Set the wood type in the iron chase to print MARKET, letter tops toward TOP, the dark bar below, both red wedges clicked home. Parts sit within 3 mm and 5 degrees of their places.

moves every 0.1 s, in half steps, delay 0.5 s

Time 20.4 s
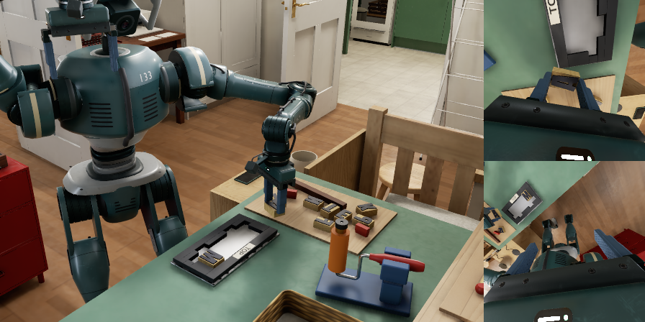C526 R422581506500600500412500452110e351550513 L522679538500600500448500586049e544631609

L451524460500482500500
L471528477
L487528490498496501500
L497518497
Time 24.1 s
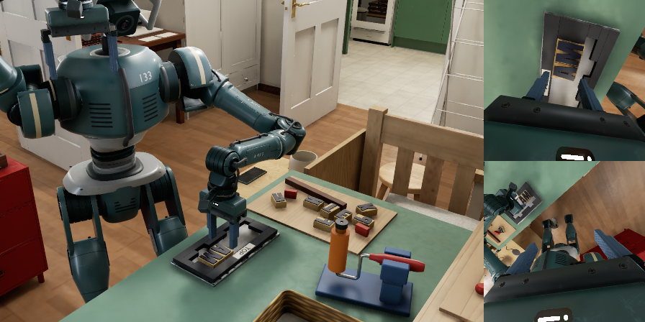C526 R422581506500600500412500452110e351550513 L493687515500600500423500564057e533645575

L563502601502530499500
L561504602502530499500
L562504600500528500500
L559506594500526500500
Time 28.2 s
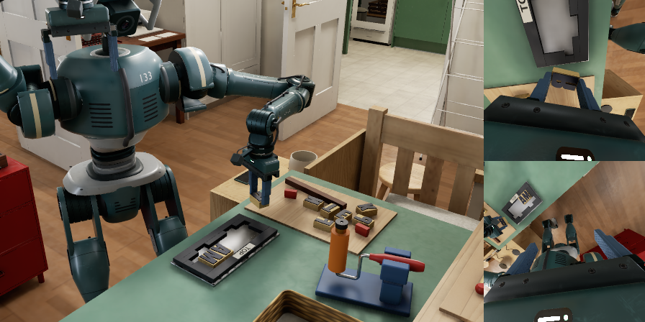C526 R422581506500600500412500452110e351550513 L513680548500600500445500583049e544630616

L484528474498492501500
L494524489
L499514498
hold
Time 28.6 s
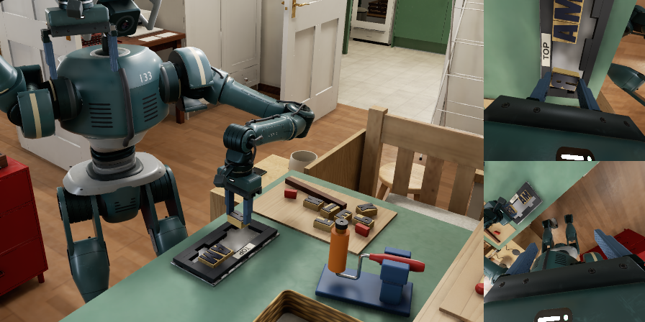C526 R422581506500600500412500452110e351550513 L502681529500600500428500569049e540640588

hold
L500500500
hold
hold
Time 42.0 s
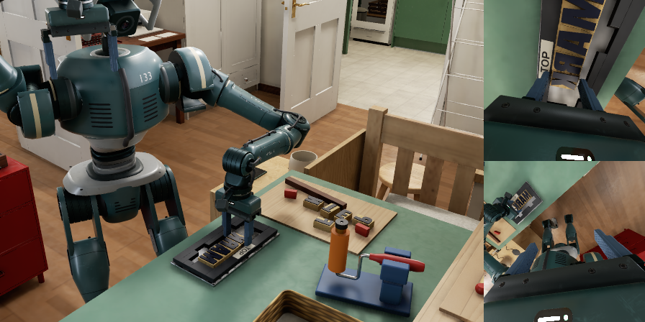C526 R422581506500600500412500452110e351550513 L501695525500600500421500562057e537646590

L603474540502568499500
L612486542502572499500
L614492544500576497503
L615498545500576497500
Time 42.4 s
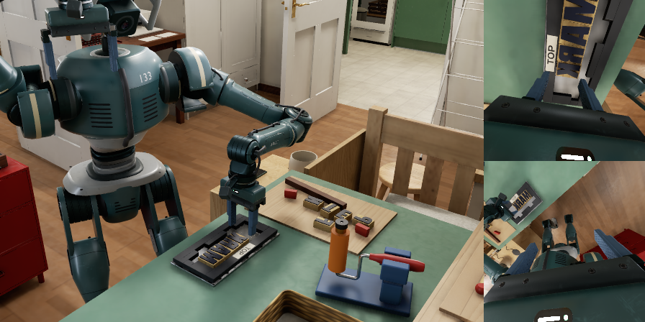C526 R422581506500600500412500452110e351550513 L505686527500600500427500569057e539642591

L612500545500576497500
L612504545500576497500
L611506543502574499500
L604508541502570499500
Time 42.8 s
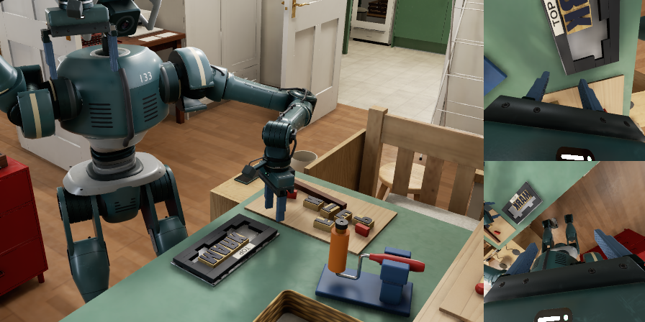C526 R422581506500600500412500452110e351550513 L527680536499600500469500595057e544633606

L590510534500562497500
L575514529500552497500
L556518521500540497500
L531522513502524499500
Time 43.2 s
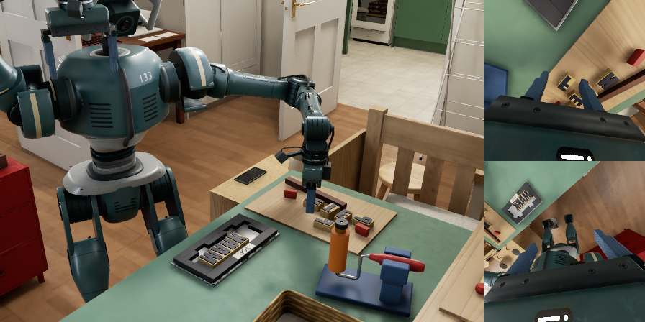C526 R422581506500600500412500452110e351550513 L551680546500600500524501597060e544627619

L514520507502510499500
L504514502
hold
hold
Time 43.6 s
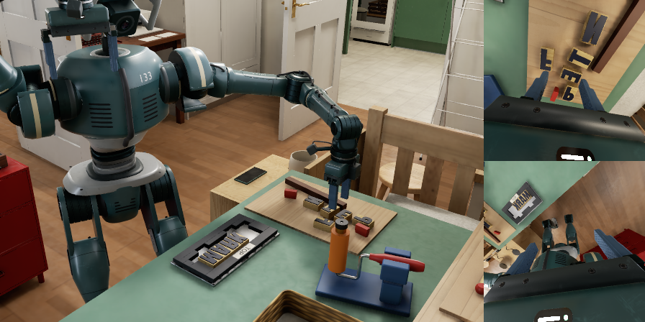C526 R422581506500600500412500452110e351550513 L568682552499600500559501581060e544625623

hold
L500518500
L500534503
L498538501
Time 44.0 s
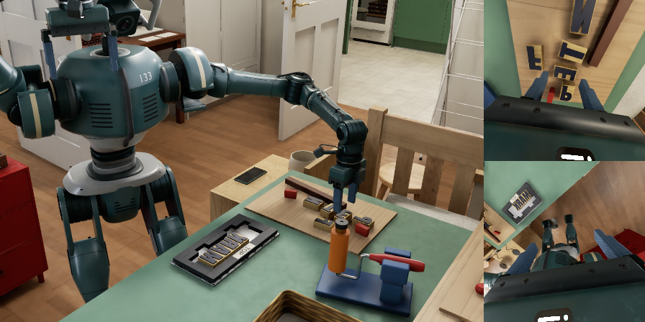C526 R422581506500600500412500452110e351550513 L573686554500600500567500574060e544626623

L500530500
L500518500
L500508500
hold
hold
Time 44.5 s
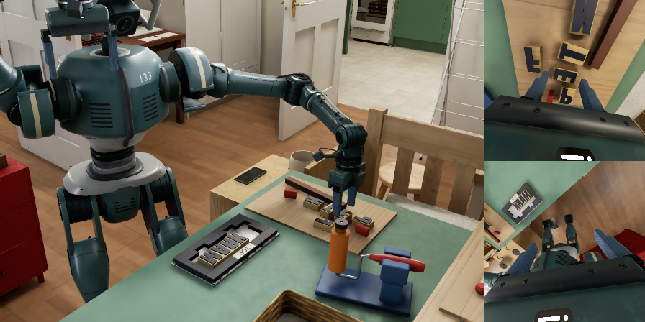C526 R422581506500600500412500452110e351550513 L572690555500600500567500574060e544627623

hold
L500500500500500500479
hold
hold
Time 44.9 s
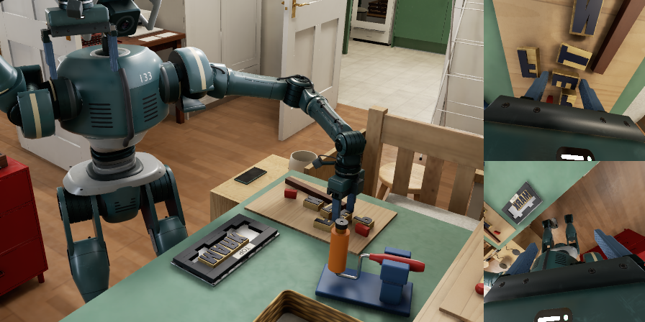C526 R422581506500600500412500452110e351550513 L572694555500600500567500574060e543628622

hold
hold
hold
L500490500
L500472500
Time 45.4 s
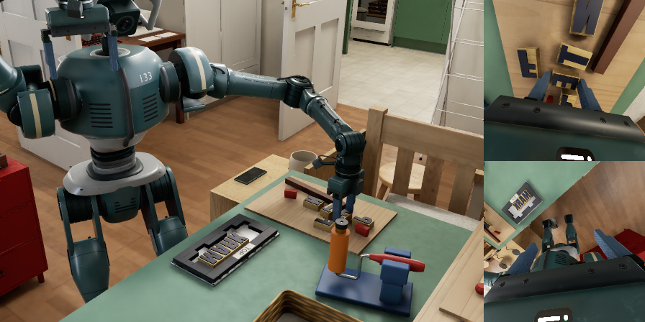C526 R422581506500600500412500452110e351550513 L572694555500600500567500574050e543628622

L493456498500494500500
L479446494498486501500
L454448486498468501500
L423458476500446500500e501488502
L401472468501430502500
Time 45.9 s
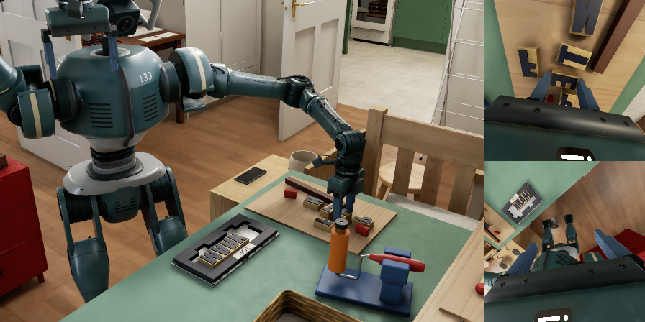C526 R422581506500600500412500452110e351550513 L572693555500600500567500574049e543628622

L391484465500424503500
L387494464498420504500
L384498463498418504500
L385500465500418503500
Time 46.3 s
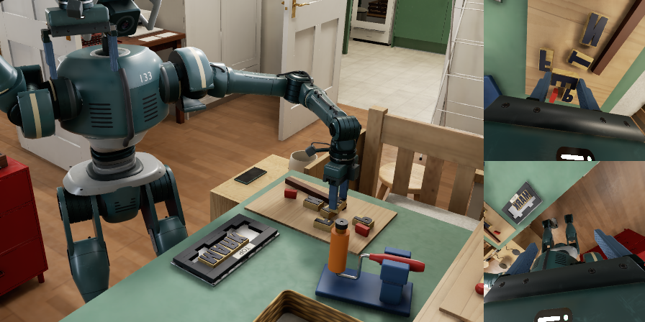C526 R422581506500600500412500452110e351550513 L565682552500600499553500585049e544626624

L387502464500418503500
L391506465500422503500e497528437
L399510469500428503500
L413514473500438503500
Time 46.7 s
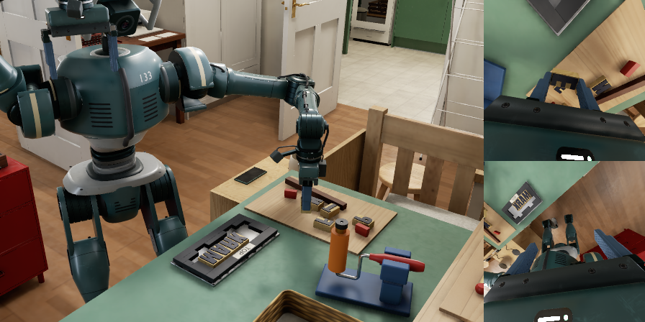C526 R422581506500600500412500452110e351550513 L545679545500600500507500600049e544627620

L432522478500450503500
L454528486500466503500
L476528493500484500500
L493522498500494500500
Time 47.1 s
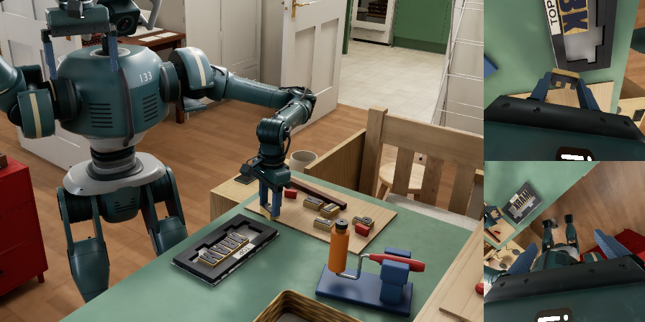C526 R422581506500600500412500452110e351550513 L521680538500600500451500587049e544633608

L499512498
hold
hold
L501500502
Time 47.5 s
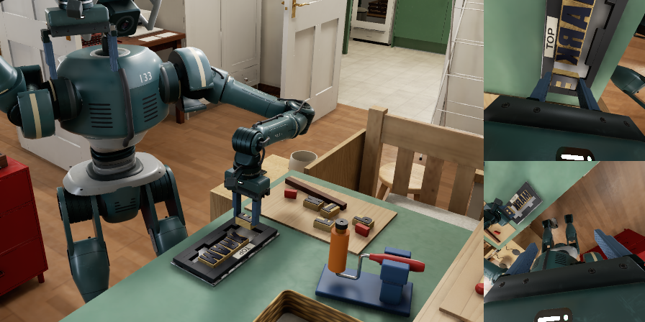C526 R422581506500600500412500452110e351550513 L506684533500600500422500563049e542639598

hold
hold
L502506499
L503514500
L503524500
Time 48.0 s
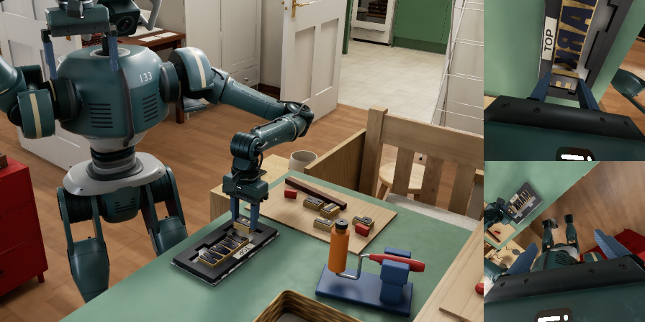C526 R422581506500600500412500452110e351550513 L505688532500600500421500561049e541641597

L500528500
L500524500
L502518499
L501510494
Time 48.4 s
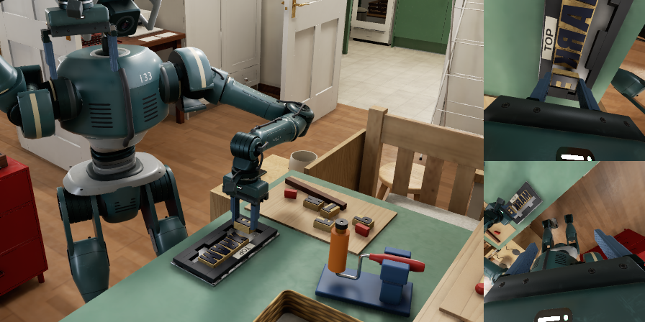C526 R422581506500600500412500452110e351550513 L506688532500600500421500561049e541641597

L499506493
hold
L499502496
hold
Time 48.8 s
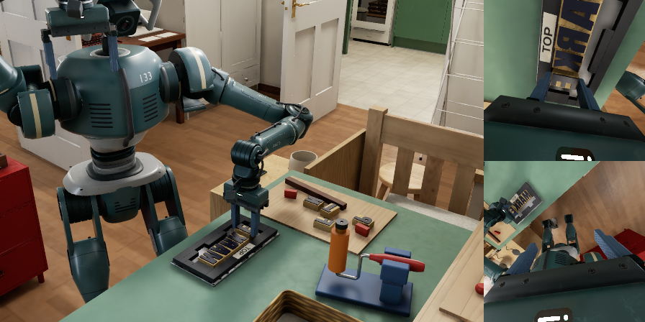C526 R422581506500600500412500452110e351550513 L506693532500600500421500561049e540643598

hold
hold
L500500500500500500500
hold
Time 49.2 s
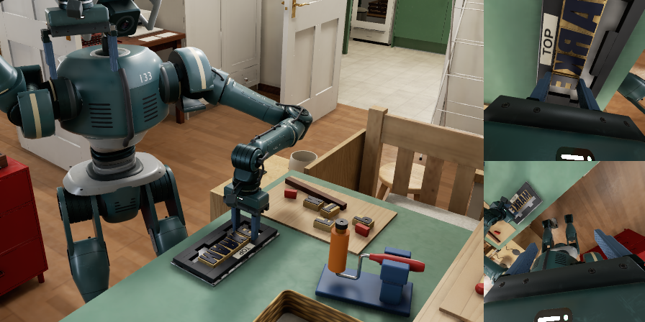C526 R422581506500600500412500452110e351550513 L506695531500600500421500561049e540643598

hold
hold
L500500500500500500510
L500500500500500500508
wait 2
L500492500
L500474500497500500500
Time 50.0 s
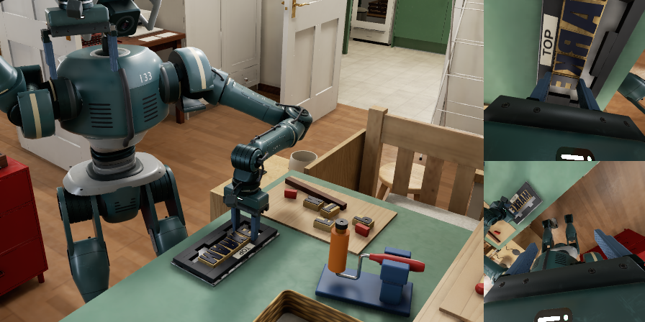C526 R422581506500600500412500452110e351550513 L506695531500600501421499561049e540644597

L511456504497508500500
L532446517500526500500
L560448531502548499500
L585460544500570497500
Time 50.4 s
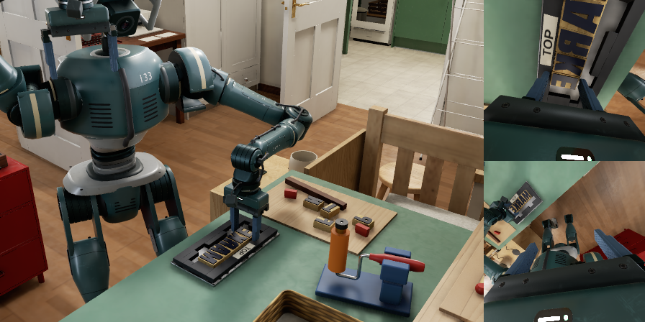C526 R422581506500600500412500452110e351550513 L506695531500600501421499561057e540644597

L603476552500586497503
L610490557502592499500
L610498557502592499500
L610500557500592497500
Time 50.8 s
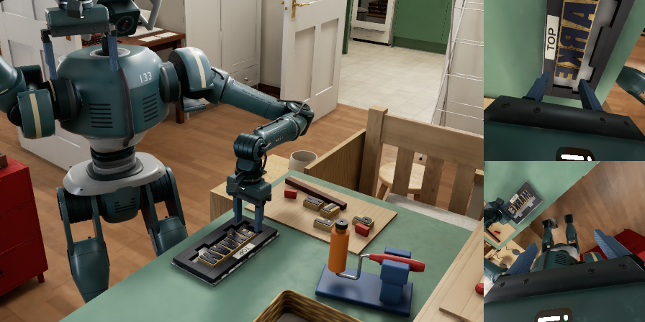C526 R422581506500600500412500452110e351550513 L509687533500600499426500568057e542639600

L608504556500590497500
L601508554500588497500
L592510549500580497500
L577514540500566497500
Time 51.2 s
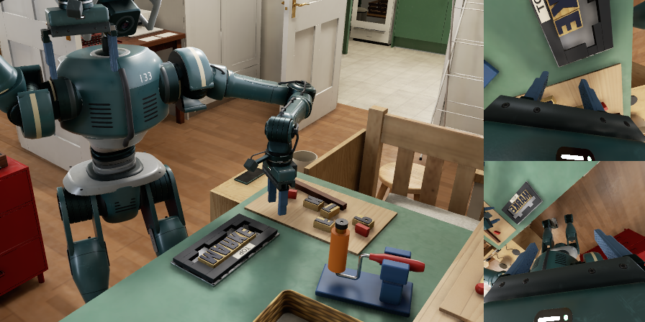C526 R422581506500600500412500452110e351550513 L526680542500600499468500595060e544629617

L557518528502550499500
L532524517502530499500
L515524509502514499500
L505514503
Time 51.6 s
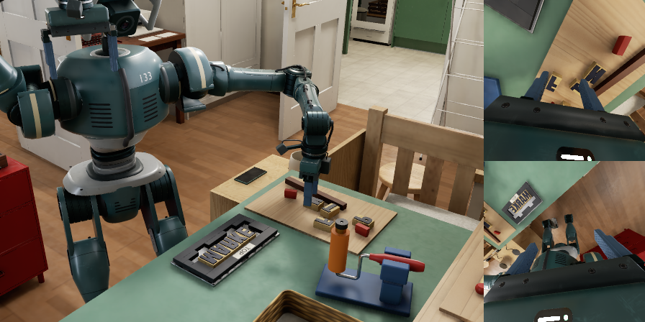C526 R422581506500600500412500452110e351550513 L549681554499600499533501594060e542622630

hold
hold
L499518498500500500496
L497534500
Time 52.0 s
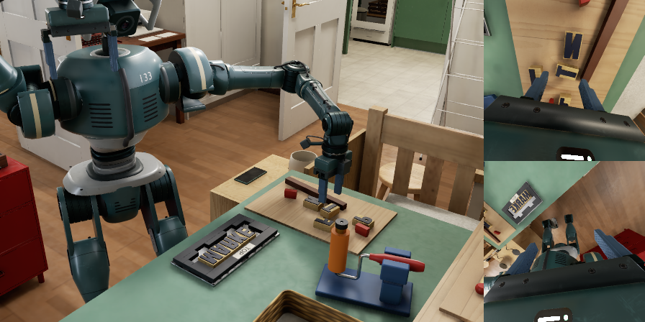C526 R422581506500600500412500452110e351550513 L564685563499600500571501570060e541620633

L498538501
L500530500
L499518498
L499508498
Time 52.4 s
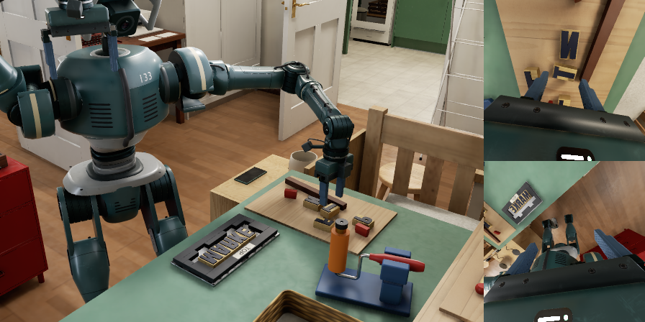C526 R422581506500600500412500452110e351550513 L565686563500600500572500569060e542621633

hold
hold
hold
L500500500500500500483
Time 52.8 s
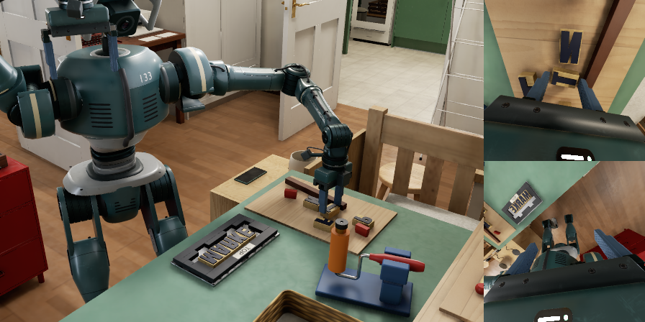C526 R422581506500600500412500452110e351550513 L565693563500600500572500569056e542622632

hold
hold
hold
L501488502
L501468502
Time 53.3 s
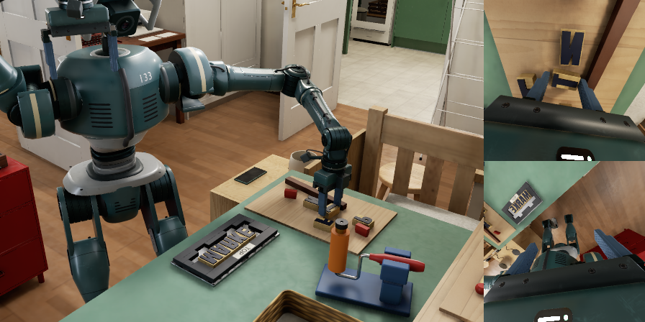C526 R422581506500600500412500452110e351550513 L565695563500600500572500569056e542623632

L491448495497490500500
L470440486498474501500
L446446475500452500500
L419462465501428502500
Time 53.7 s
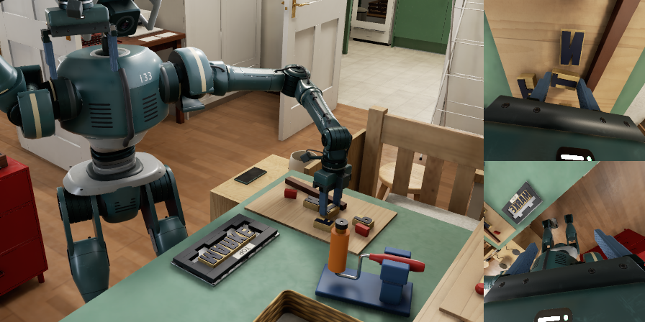C526 R422581506500600500412500452110e351550513 L565695563500600500572500569049e542623632

L402478457500412503500
L395490454500406503500e509520461
L395496454500406503500e510522453
L396500453500406503500
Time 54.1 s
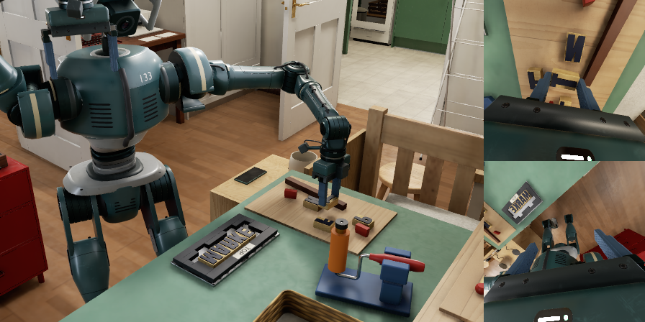C526 R422581506500600500412500452110e351550513 L562685562500600499566501575049e541620633

L399504456500406503500
L400508458500410503500
L413514463500420503500
L428524469498434501500
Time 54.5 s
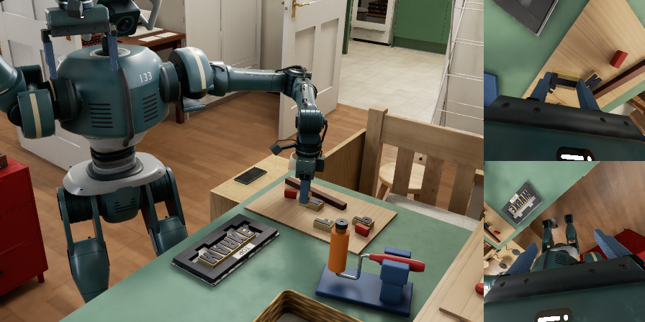C526 R422581506500600500412500452110e351550513 L543680553500600500512500599049e543623628

L451530478498454501500
L475530489500476503500
L492524496500490503500
L497514500
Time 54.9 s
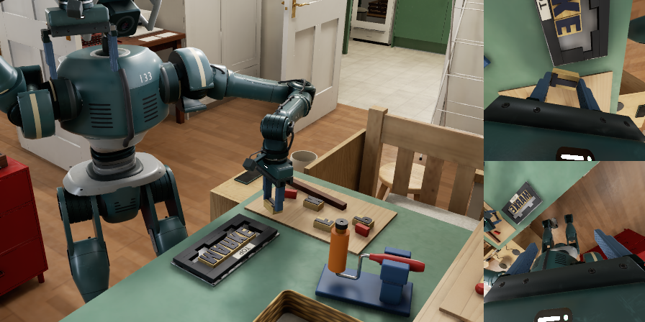C526 R422581506500600500412500452110e351550513 L521680543500600500447500585049e544631614

L500506500
hold
hold
hold
